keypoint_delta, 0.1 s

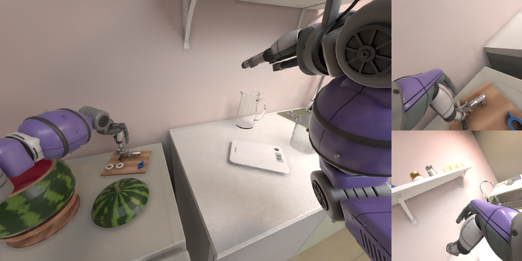R 136 19 345, -54 34 77, 76 -19 62, 34, tips 15 13 124, 15 81 126, 6 44 75, -10 40 66. L -331 387 540, -1 100 5, 9 5 -99, 25, tips 15 -20 125, 16 -75 125, 6 -44 74, -10 -40 66. Base. Head -4 30. Camera 468, 0 50 87, 100 0 0

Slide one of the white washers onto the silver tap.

R500500500504500503497501497t500500500i500500500m500500500r500500500 L500523501499499506501500494t500495500i500504500m500500500r500500500 B500500500
